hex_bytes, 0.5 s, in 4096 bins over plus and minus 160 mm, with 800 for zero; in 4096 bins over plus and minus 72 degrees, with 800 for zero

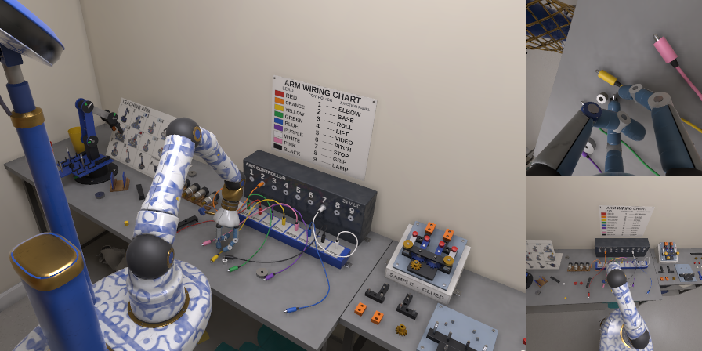R -142 1000 1121, -21 93 -31, 54 38 75, 24, tips 0 28 102, 13 8 146, -14 8 146. Base. Camera 1841, 0 53 85, 100 -1 0

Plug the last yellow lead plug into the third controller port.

8817F49B68037D0787D5D800800800800800800800800800800800800
